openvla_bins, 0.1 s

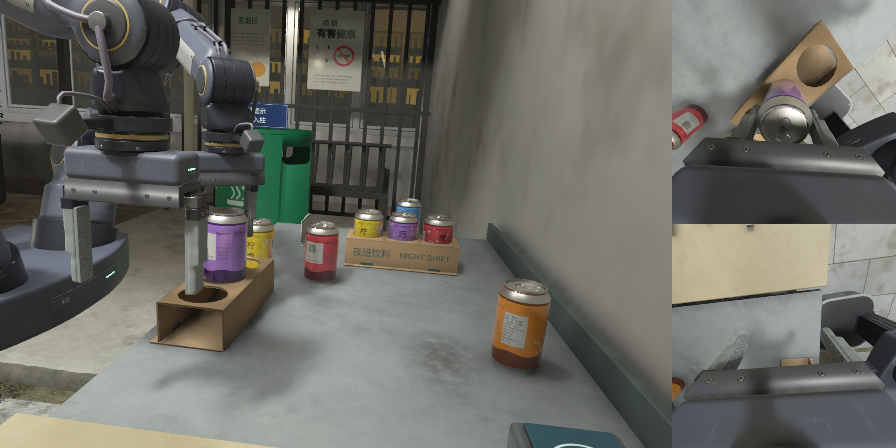R -194 49 475, -6 97 22, -99 -9 13, 106. L -174 10 763, -6 98 21, -85 6 -52, 65. Base. Camera 1142, 6 -98 -21

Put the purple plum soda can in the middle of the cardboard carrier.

128 128 128 128 128 128 246 127 135 129 128 128 128 138 128 128 128
